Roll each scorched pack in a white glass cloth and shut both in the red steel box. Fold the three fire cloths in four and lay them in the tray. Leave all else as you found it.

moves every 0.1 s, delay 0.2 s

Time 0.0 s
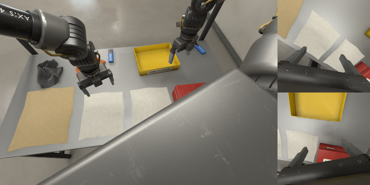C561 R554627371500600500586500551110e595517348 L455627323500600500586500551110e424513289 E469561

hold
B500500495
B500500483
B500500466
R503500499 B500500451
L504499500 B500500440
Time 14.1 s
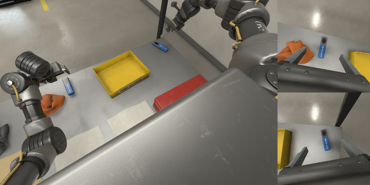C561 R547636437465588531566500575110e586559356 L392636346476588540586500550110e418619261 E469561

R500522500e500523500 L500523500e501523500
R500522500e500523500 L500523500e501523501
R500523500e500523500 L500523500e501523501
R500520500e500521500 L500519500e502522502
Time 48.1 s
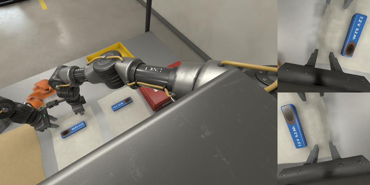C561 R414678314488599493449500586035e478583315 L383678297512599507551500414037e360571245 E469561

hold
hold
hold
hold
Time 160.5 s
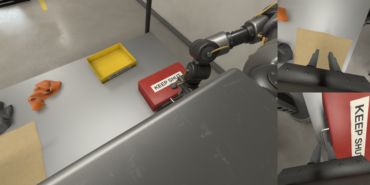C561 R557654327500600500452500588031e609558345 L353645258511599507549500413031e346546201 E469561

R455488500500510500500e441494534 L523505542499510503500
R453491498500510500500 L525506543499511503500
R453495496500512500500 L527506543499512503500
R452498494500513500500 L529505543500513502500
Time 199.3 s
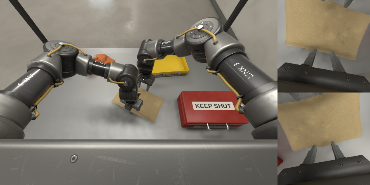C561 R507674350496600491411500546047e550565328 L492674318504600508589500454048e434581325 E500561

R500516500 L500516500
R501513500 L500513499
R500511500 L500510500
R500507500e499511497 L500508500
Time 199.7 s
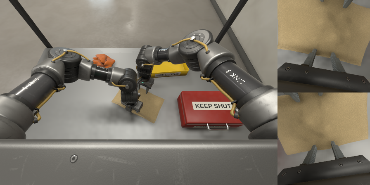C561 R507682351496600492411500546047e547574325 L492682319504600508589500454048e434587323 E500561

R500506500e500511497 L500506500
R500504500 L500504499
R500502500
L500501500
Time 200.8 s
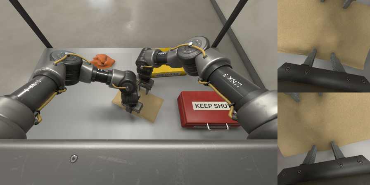C561 R507684351496600492411500546047e547578324 L492684319504600508589500454048e434589322 E500561

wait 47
R500501500500500500494 L500501500500499500494
hold
hold
hold
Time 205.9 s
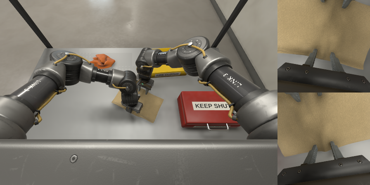C561 R507684351496600492411500546044e547578324 L492684319504600508589500454044e434589322 E500561

R500501500500500500496 L500501500500500500495
hold
R500501500500500500497
hold
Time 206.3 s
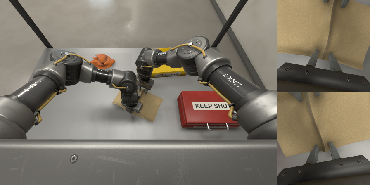C561 R507684351496600492411500546034e547578324 L492684319504600508589500455033e434589322 E500561

R500501500500500500497 L500501500500500500495
hold
hold
hold
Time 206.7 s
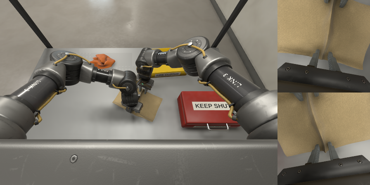C561 R507684351496600492411500546028e547578324 L492684319504600508589500455029e434589322 E500561

R500501500500500500495 L500501500500500500495
hold
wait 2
R500501500500500501495 L500501500500500500495
hold
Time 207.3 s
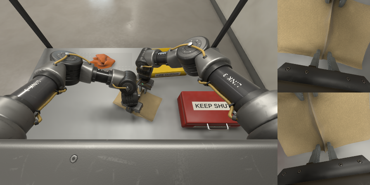C561 R507684351496600493411500546023e547578324 L492684319504600508589500455024e434589322 E500561

R500501500 L500501500500500500497
hold
R500501500500500500495 L500501500500501500497
hold
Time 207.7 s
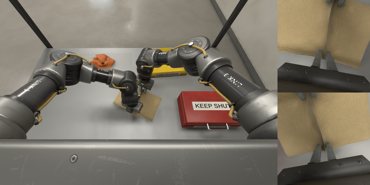C561 R507684351496600493411500546018e547577324 L492684319504600508589500455017e434589322 E500561

L500501500500500500497
hold
R500501500500500500493 L500501500500500500494
R500501500500500500493 L500501500500500500494
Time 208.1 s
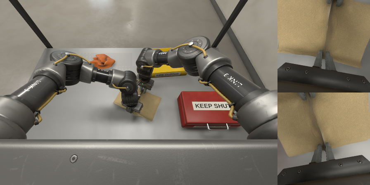C561 R507684351496600493411500546014e547577324 L492684319504600508589500454012e435589322 E500561

R500501500500500500495
hold
hold
hold
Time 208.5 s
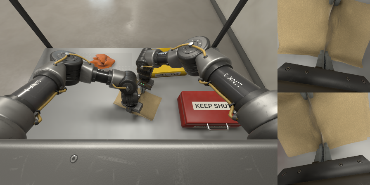C561 R507684351496600493411500546002e547578324 L492684319504600508589500454003e435589322 E500561

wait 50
R500499500 L500500500
R500497500 L500498500
R500494500 L500494501
R500491500 L500491501500500500495e501491504
R500489500 L500489500
R500488500 L500489499
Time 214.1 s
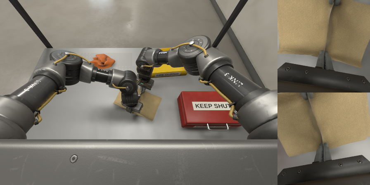C561 R507683350496600492411500546002e548576325 L492683319504600508589500454003e434587323 E500561

R500488500 L500488500
R500488500 L500488500
R500489500 L500488500
R500489500 L500489500
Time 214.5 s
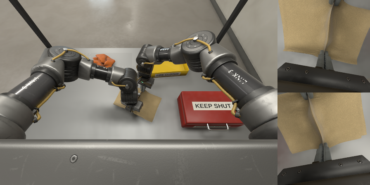C561 R507678351496600493411500546002e550573326 L492679319504600508589500454002e434584324 E500561

R500489499 L500489500
R500489500 L500490500
R500492500 L500492500
R500495500 L500495500
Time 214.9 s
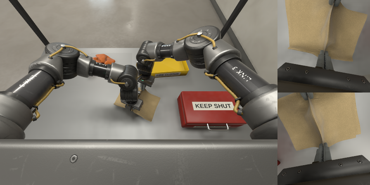C561 R507674350496600493411500546002e552569327 L492674319504600508589500454002e434581325 E500561

L500497499
R500499500
hold
hold
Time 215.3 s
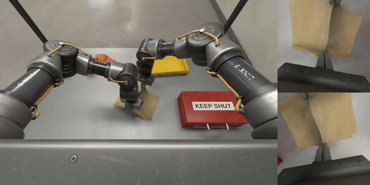C561 R507672351496600493411500546002e552569327 L492672318504600508589500454002e434581325 E500561

hold
R500497500 L500497500
R500492500 L500492500
R500485500 L500485500
R500480500 L500480500
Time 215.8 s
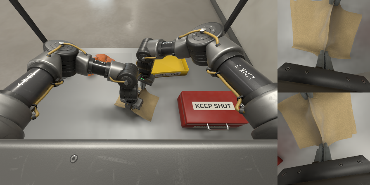C561 R507671351496600493411500546002e553568328 L492671318504600508589500454002e434580326 E500561

R500476500 L500477500e502475508
R501475499 L500475500e506468509
R500474500 L500474500e505468508
R501474500 L500474500e504470506
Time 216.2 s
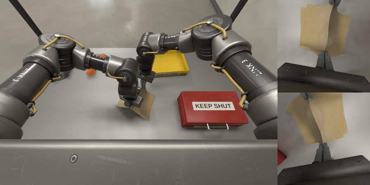C561 R507662351496600493411499546002e555561329 L492662319504600508589500454002e435571328 E500561

R502474501499503500500 L500474502499503500500e503466506
R504473503499506500500 L499473505500507500500
R507473506500509500500 L499473511500509500500
R510473510500510500500 L498473517500509500500
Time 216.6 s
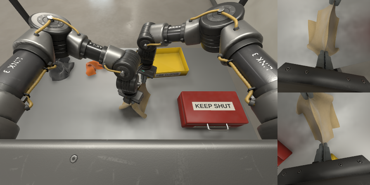C561 R507652351495600492413500549002e558555330 L492652320504600508587500451002e436559331 E500561

R512476512500510500500 L498476522500510501500
R513478514500510500500 L498478524500511501500
R515481516502513502500 L500480527502513502500
R516483518504515503500 L501482530504514503500
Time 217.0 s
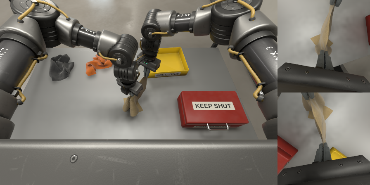C561 R512642355494600493420500560002e563549331 L491642327505600507580500439002e433550331 E500561

R517485521505516504500 L502485534505515505500
R517486522505516505500 L503486538506516505500e512480499
R517487525505516505500e524495498 L503487540506516505500
R516489525505516504500e519493498 L503489541505516504500
